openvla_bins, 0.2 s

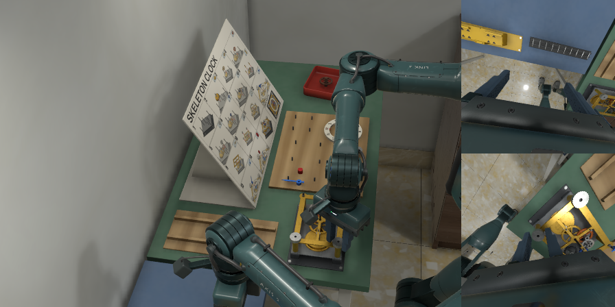R 229 185 1346, 6 73 68, -73 -43 53, 29. L 13 279 1123, 6 73 68, 22 -67 70, 110. Base. Camera 1139, -7 -73 -68

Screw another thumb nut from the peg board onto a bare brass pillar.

128 128 128 126 107 108 68 128 128 128 128 128 128 255 128 128 128
